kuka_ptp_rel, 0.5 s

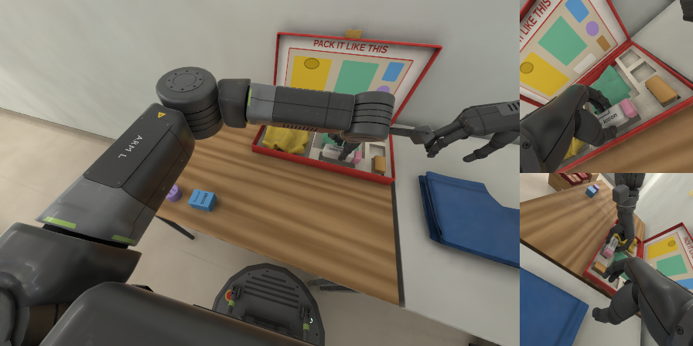R joints 91 63 -66 80 117 -90 -64, 507 -345 127, 1 0 -100, 9 100 0, 59, tips 15 10 125, 24 84 126, 6 84 125, -10 41 66, -21 39 60. L joints 102 1 -93 87 56 -82 84, 526 -123 61, 0 0 -100, -99 11 0, 30, tips 16 -26 124, 24 -71 125, 6 -71 125, -10 -43 56, -22 -42 51. Torso joints 187. Base. Camera 147 16 457, 53 16 -83, 24 -97 -4

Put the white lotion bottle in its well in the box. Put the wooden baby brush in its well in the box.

R: PTP_REL {A1 0.04, A2 -0.17, A3 -0.01, A4 -0.13, A5 -0.06, A6 0.00, A7 0.04}
R: GRIP(59.5)
L: PTP_REL {A1 -0.20, A2 0.66, A3 -0.18, A4 1.20, A5 -0.28, A6 -0.50, A7 0.93}
L: GRIP(14.6)
